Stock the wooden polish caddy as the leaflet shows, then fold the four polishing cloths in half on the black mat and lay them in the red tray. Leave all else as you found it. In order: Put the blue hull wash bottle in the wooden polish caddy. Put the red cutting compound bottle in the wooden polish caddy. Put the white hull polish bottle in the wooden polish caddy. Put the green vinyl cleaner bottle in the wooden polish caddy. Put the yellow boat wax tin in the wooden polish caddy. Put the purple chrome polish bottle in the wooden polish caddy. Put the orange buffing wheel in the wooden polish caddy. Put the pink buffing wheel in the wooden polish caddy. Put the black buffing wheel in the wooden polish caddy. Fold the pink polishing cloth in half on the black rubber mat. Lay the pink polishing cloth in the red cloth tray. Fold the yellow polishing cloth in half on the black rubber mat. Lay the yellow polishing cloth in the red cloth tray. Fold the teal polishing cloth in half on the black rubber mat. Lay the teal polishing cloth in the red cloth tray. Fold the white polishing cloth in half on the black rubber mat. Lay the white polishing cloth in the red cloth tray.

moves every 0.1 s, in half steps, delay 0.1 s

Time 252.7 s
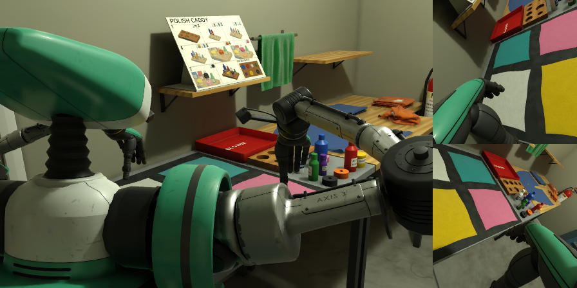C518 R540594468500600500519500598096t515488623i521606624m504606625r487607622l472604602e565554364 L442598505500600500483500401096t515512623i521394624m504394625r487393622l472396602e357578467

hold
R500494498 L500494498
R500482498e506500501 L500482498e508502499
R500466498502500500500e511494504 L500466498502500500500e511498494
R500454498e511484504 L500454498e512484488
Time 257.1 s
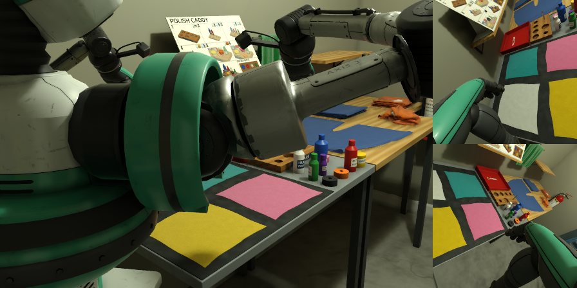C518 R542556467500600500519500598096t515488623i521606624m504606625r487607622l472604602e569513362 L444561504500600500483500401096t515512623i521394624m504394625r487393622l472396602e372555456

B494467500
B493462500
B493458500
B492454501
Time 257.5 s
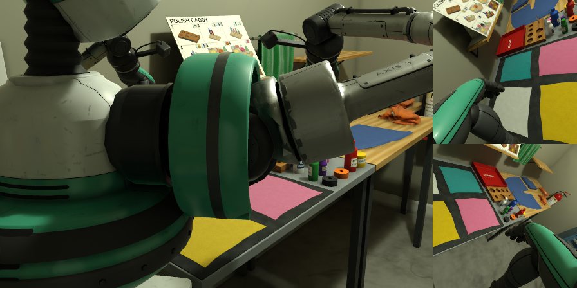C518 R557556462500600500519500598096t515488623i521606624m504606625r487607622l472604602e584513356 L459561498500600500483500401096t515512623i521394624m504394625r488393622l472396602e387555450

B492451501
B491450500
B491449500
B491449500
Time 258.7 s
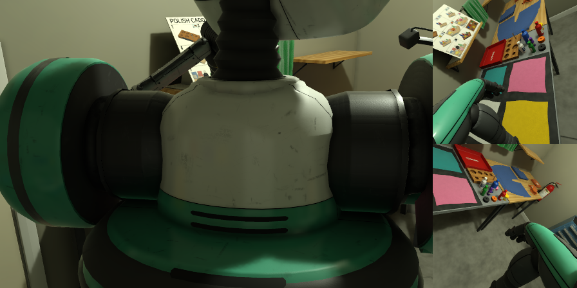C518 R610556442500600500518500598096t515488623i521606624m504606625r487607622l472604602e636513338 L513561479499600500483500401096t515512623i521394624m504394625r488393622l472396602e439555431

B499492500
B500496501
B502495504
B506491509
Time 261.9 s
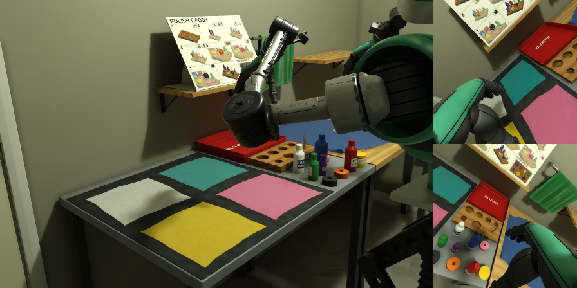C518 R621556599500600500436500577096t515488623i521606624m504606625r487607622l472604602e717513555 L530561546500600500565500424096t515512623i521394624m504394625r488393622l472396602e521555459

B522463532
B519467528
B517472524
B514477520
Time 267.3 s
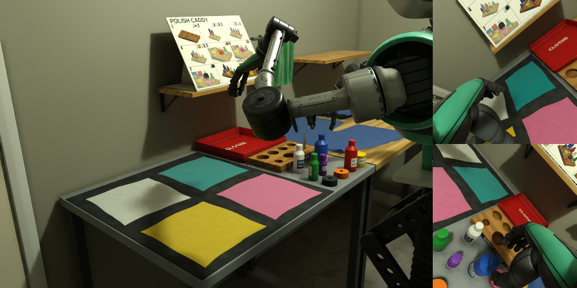C518 R597603611500600500408500539052t515513624i521580625m504581625r488581622l472583609e694514598 L527561557500600500575500434096t515512623i521394624m504394625r487393622l472396602e529555469

R500504500t500501500i500499500m500499500r500499500l500499500
R500508500t500503500i500497500m500497500r500497500l500497500
R500516500t500504500i500498500m500499500
R503522499t500502500i500498500m500498500
R503524499t500502500r500497500l500498500
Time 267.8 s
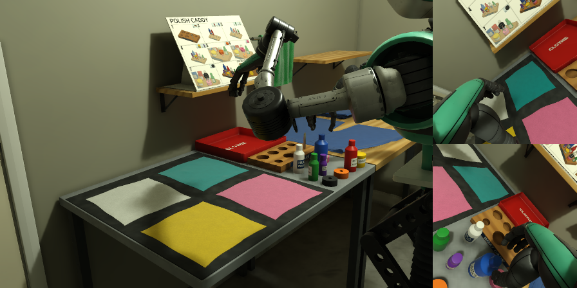C518 R597606611500600500408500539048t515516624i521578625m504579625r488579622l472580609e693516598 L527561557500600500575500434096t515512623i521394624m504394625r487393622l472396602e529555469

R502526501t500506499i500496499m500497499r500496500l500496500
R502526501t500504500i500496500m500495500
R500524500t500503500i500498500m500499500r500497500l500497500
R500518500t500500501i500499500m500499500
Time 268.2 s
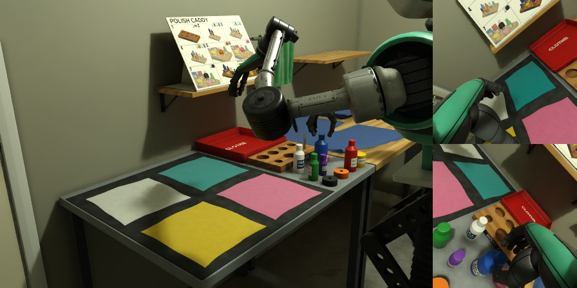C518 R597611611500600500408500539040t515520624i521574625m504575625r488575622l472577609e691518600 L527561557500600500575500434096t515512623i521394624m504394625r488393622l472396602e529555469

R502512501t500501500i500499500
Rt500507499i500496500m500497500
Rt500502499i500500501m500500501
Rt500499500i501500500m500498500
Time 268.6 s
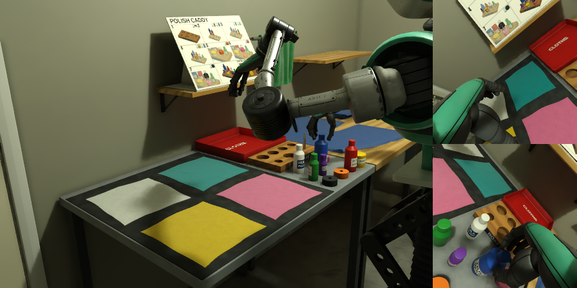C518 R597614611500600500408500539035t515524624i521572625m504574625r488574622l472576609e691519600 L527561557500600500575500434096t515512623i521394624m504394625r487393622l472396602e529555469

Ri500501500m500499500
Rt500501501i500496500m500497500r500497500l500497500
Rt500504500i500495500m500495500r500495500l500495500
Ri500495500m500495500r500495500l500495500
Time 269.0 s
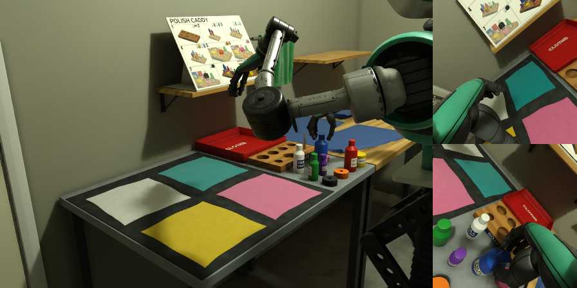C518 R597613611500600500408500539034t515522624i521571626m504572625r488572622l472574609e691519600 L527561557500600500575500434096t515512623i521394624m504394625r487393622l472396602e529555469

Rt500505500i500494500m500495500r500495500l500495500
Ri500495500m500495500r500495500l500495500
Rt500503500i500494500m500495500r500495500l500495500
Rt500504500i500494500m500495500r500495500l501495500
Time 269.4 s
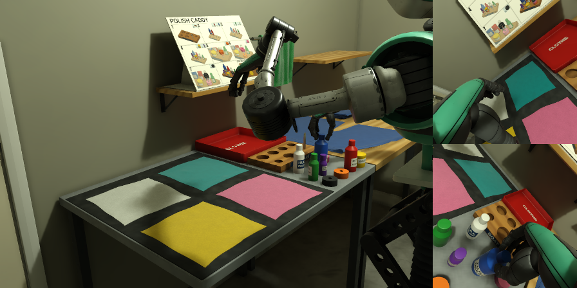C518 R597613611500600500408500539022t516528624i521564626m504566625r488565622l472568609e691519600 L527561557500600500575500434096t515512623i521394624m504394625r488393622l472396602e529555469

Rt499504500i500494500m500495500r500495500l501495500
Rt499499500i500500499m500495500r500495500l500495500
Rm500494500r500495500l500495500
Rt501507498i500495498m500499499r500494500l500494500
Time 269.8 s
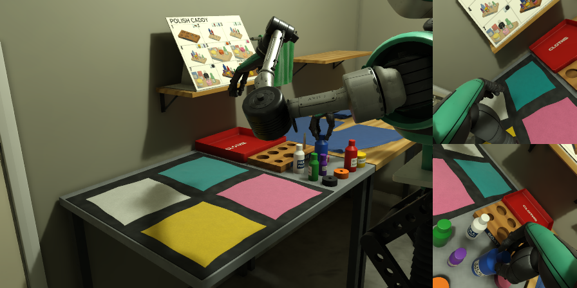C518 R597613611500600500408500539018t515528625i521562626m504561626r488559622l472561609e691519600 L527561557500600500575500434096t515512623i521394624m504394625r487393622l472396602e529555469

Rt501513497i500492499
Rt501510498i500494500
Rt501509498i499494499m500498499
Rt501510498i499493498m500497499
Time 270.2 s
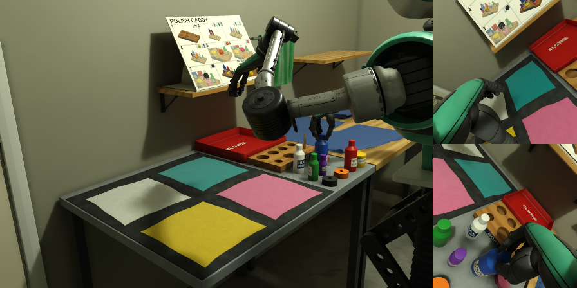C518 R597613611500600500408500539016t515530624i522561626m504562625r488554622l473556609e691519600 L527561557500600500575500434096t515512623i521394624m504394625r488393622l472396602e529555469

Rt501511497i499492497
hold
Rt502512497
R498496499
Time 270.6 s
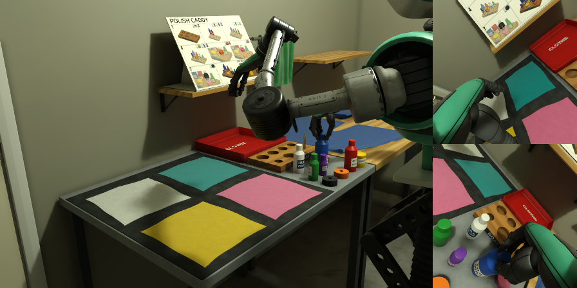C518 R597613611500600500408500539016t515530624i521560626m504561625r488554622l473556609e691519600 L527561557500600500575500434096t515512623i521394624m504394625r488393622l472396602e529555469

R498490499
R500478500t502512497i499491498
R500468500t502514496i499490497m501496498
R501460498
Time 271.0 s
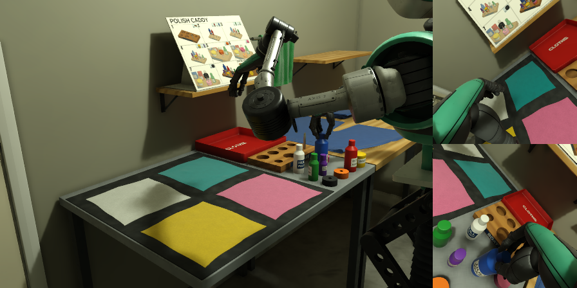C518 R597611611500600500408500539016t515530624i521561626m504561626r488554622l473556609e692517599 L527561557500600500575500434096t515512623i521394624m504394625r487393622l472396602e529555469

R499454497i499489496
R499452497501500498500
R500454500
R500458500
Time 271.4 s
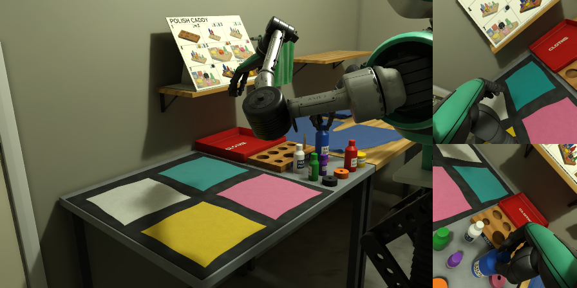C518 R597601611500600500408500539015t515530624i521560626m504561625r488554622l473556609e695513597 L527561557500600500575500434096t515512623i521394624m504394625r488393622l472396602e529555469

R500466500
R498474499
R500482500
hold
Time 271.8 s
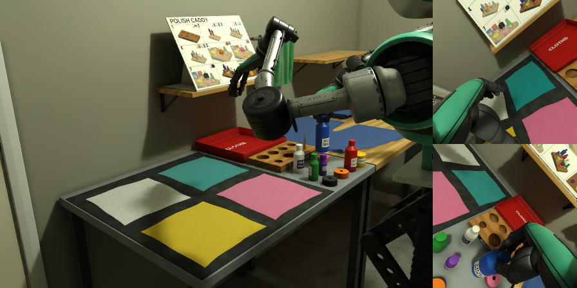C518 R597595611500600500408500539015t515530624i521560626m504561625r488554622l473556609e697512595 L527561557500600500575500434096t515512623i521394624m504394625r487393622l472396602e529555469

hold
hold
hold
R506494506500502500500
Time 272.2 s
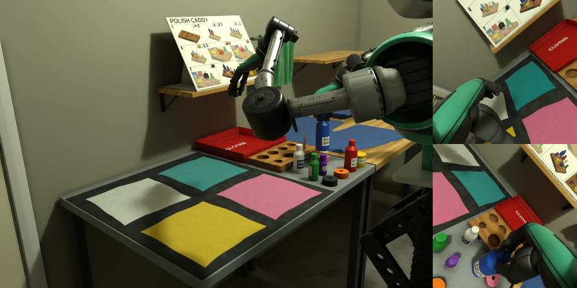C518 R597595611501600500408500539015t515530624i521560626m504561625r488554622l473556609e697512595 L527561557500600500575500434096t515512623i521394624m504394625r487393622l472396602e529555469

R517492519500506500500
R526488534500510500500
R537488543500512500500m500497499
R544488547502516501500
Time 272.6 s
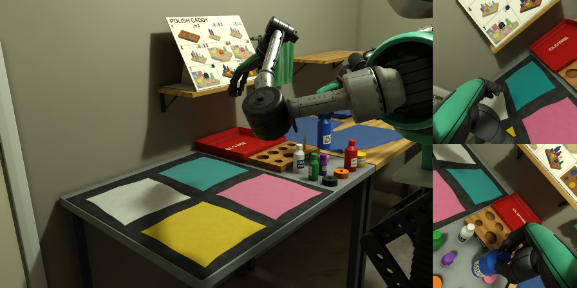C518 R601593616500600500410500544015t515530624i521560626m504561625r488554622l473556609e703515594 L527561557500600500575500434096t515512623i521394624m504394625r488393622l472396602e529555469

R547492547500516500500e552552487
R545498541500516500500e547570488
R534504529500512500500e538586490
R520504517501508498500e528592491
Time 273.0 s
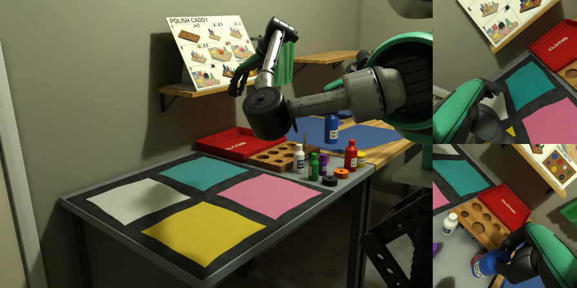C518 R611592625500600500416500554016t515530624i521560626m504561625r488554622l473556609e713530591 L527561557500600500575500434096t515512623i521394624m504394625r487393622l472396602e529555469

R509506505e511594493
R496508495e498562499
R485510486500498500500e489546503
R471512478500494500500e481558505
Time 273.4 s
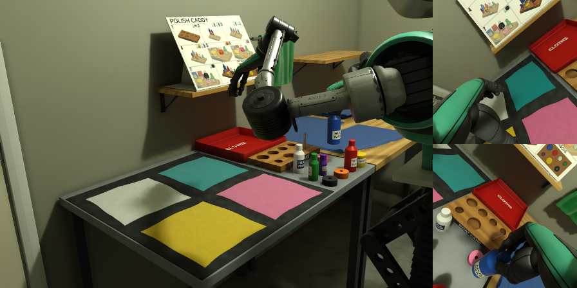C518 R611594626500600500417500556016t515530624i521560626m504561625r488554622l473556609e713545591 L527561557500600500575500434096t515512623i521394624m504394625r488393622l472396602e529555469

R456510469500490500500e467570508
R445502463502486501500e456566511
R443498459500484500500e453556512
R446490461500484500500e452542511
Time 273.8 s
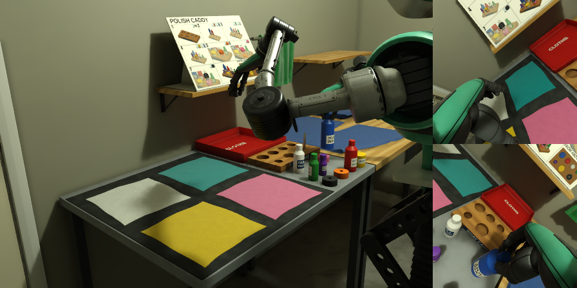C518 R602596619500600500413500549016t515530624i521560626m504561625r488554622l473556609e705559593 L527561557500600500575500434096t515512623i521394624m504394625r487393622l472396602e529555469

R453488465500486500500e457530509
R465490472500488500500i500488496e465520507
R476492481500492500500e478514506
R489494491
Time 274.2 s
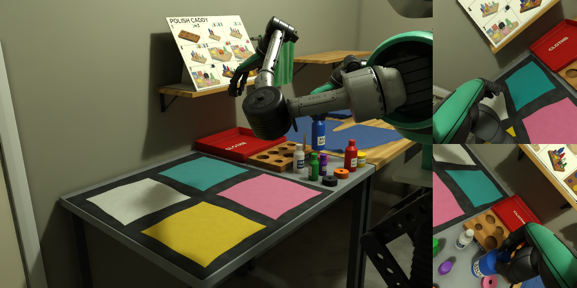C518 R593595613500600500408500540015t515530624i521560626m504561625r488554622l473556609e697564595 L527561557500600500575500434096t515512623i521394624m504394625r488393622l472396602e529555469

hold
hold
hold
hold
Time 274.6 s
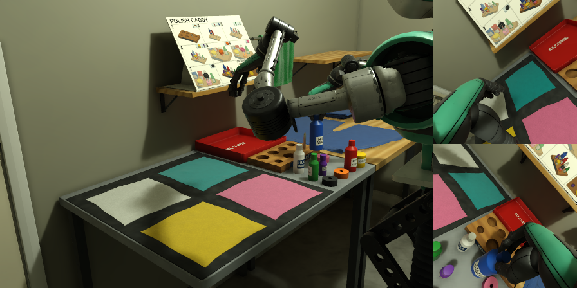C518 R592594612500600500408500540015t515530624i522560626m504561625r488554622l473556609e697564595 L527561557500600500575500434096t515512623i521394624m504394625r488393622l472396602e529555469

hold
R493498500
R484498504
R472498509502498501500
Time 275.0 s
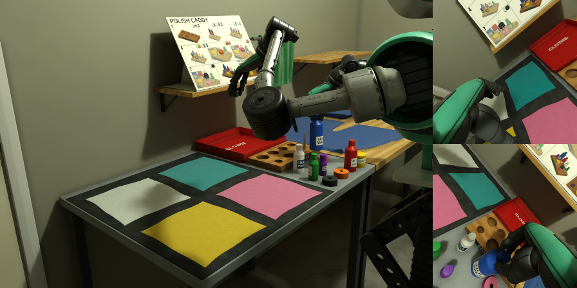C518 R591594612500600500408500540015t515530624i522560626m504561625r488554622l473556609e695565595 L527561557500600500575500434096t515512623i521394624m504394625r488393622l472396602e529555469

R461500514
R450500517501500503500
R442500519
R439500520
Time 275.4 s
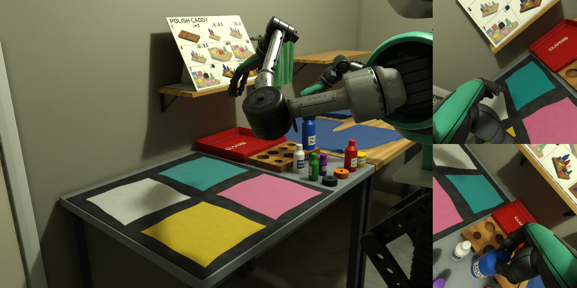C518 R582595616499600500408499539015t515530624i522560626m504561625r488554622l473556609e684570596 L527561557500600500575500434096t515512623i521394624m504394625r488393622l472396602e529555469

R439500520503500502500
R442500519
R443500517
R442502515
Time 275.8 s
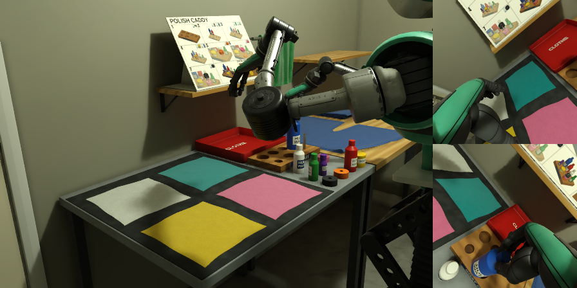C518 R569596620499600501408498539015t515530624i522560626m504561625r488554622l473556609e670572596 L527561557500600500575500434096t515512623i521394624m504394625r487393622l472396602e529555469

R444504511
R445506509
R447506508t503513496m500498499
R448506506
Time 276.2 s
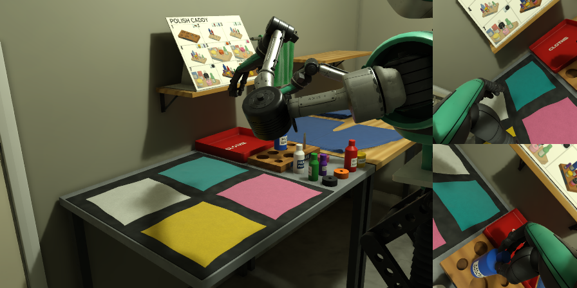C518 R557597623499600501408498539015t515530624i522560626m504561625r488554622l473556609e658572595 L527561557500600500575500434096t515512623i521394624m504394625r488393622l472396602e529555469

R449506507
R455508506
R460510504
R472514504
